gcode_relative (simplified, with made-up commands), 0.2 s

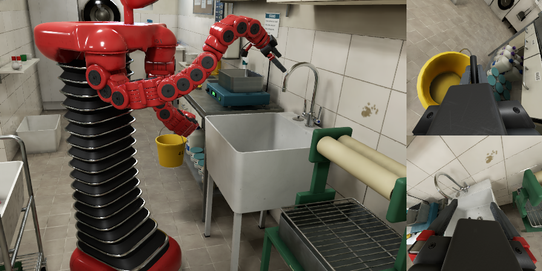R 650 271 1263, 37 72 -58, 50 -69 -53, 80. L -134 619 712, -68 48 -55, 11 82 57, 15. Camera 1031 -1070 1448, -45 82 -36, 87 49 4

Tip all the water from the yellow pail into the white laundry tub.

T1 G91 G1 X0.1 Y0.2 Z1.4
T2 G91 G1 X0.0 Y-0.1 Z1.2 A0.0 B0.0 C0.0 S0.0
